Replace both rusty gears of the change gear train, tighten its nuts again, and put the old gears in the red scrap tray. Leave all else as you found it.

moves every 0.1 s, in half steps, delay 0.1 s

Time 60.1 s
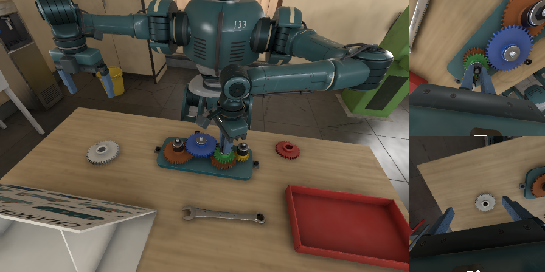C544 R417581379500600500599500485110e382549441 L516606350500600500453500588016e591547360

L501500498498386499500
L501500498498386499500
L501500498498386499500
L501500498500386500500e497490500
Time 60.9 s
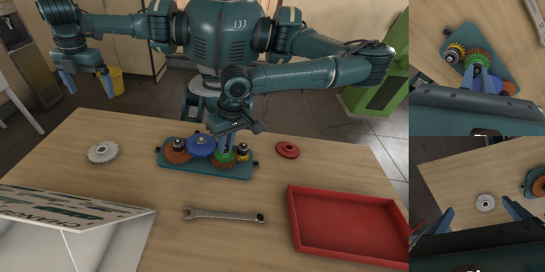C544 R417581379500600500599500485110e382549441 L516606350500600500416500445016e591544360

L501500498498388499500e499486502
L501500498500408500500
L501500498500430500515
L501500498501460498509
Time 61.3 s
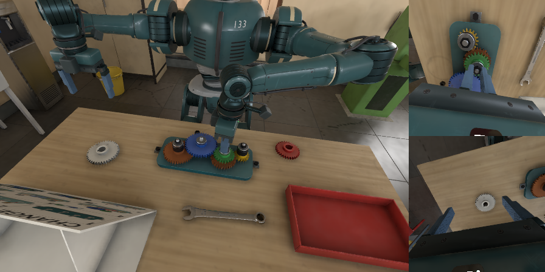C544 R417581379500600500599500485110e382549441 L516606350500600500480500402018e591542360

hold
hold
L499500502500508500500
L500500500499546502500
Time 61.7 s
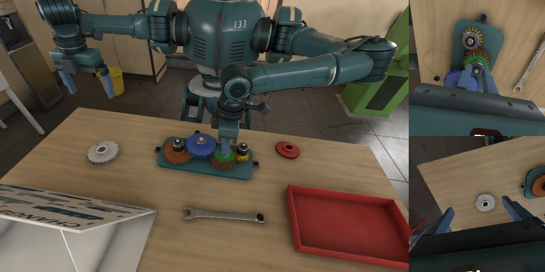C544 R417581378500600500599500485110e382549441 L516606350500600501484501401025e591542360

L500500500499588502500
L500500500500610500500
L499500502500614500500
L500500500500616500500
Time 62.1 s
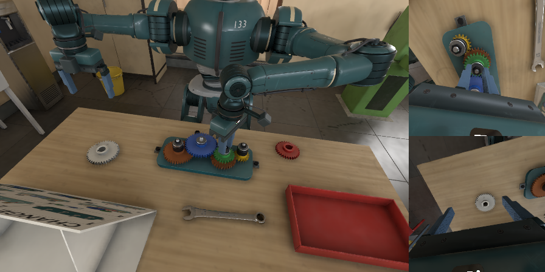C544 R417581378500600500599500485110e382549441 L516606350500600500423500436025e591544360

L500500500500616500500e500500500
L500502500500616500500
L500500500500616500500
L500500500500614500500
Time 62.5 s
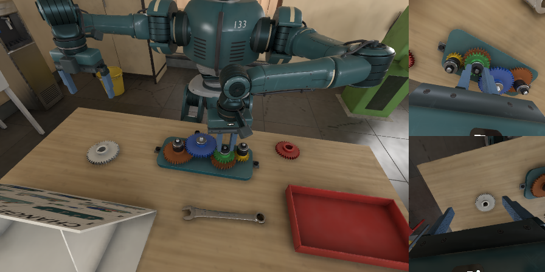C544 R417581379500600500599500485110e382549441 L516606350500600500400500505025e591545360

L500500500502612501500
L500500500502616501500
L500500500500614500500
L500500500500614500500
